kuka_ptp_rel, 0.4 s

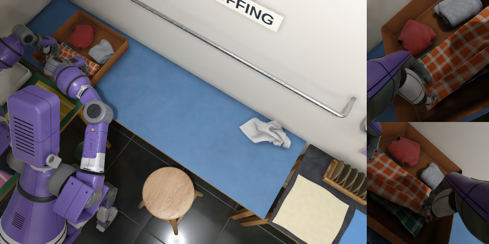R joints 141 -18 -92 62 68 -83 79, 567 225 852, -4 0 -100, 100 3 -4, 0, tips 15 41 126, 22 51 126, 4 50 126, -12 47 122. L joints 126 67 -75 80 84 -81 8, 582 416 826, -27 3 -96, -96 8 27, 26, tips 15 -26 125, 21 -67 125, 4 -68 126, -13 -68 121. Torso joints 217. Base. Camera 156 -570 2126, 31 16 -93, 49 -87 1

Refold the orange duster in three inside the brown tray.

L: PTP_REL {A1 -0.32, A2 0.60, A3 0.02, A4 0.84, A5 0.03, A6 0.24, A7 0.26}
L: GRIP(11.9)
L: SET_thumb({thumb_x 0.0, thumb_y -6.7, thumb_z 0.0})
L: SET_index({index_x 0.0, index_y 5.5, index_z 0.1})
L: SET_middle({middle_x 0.0, middle_y 8.2, middle_z 0.1})
L: SET_ring({ring_x 0.0, ring_y 5.6, ring_z 0.0})
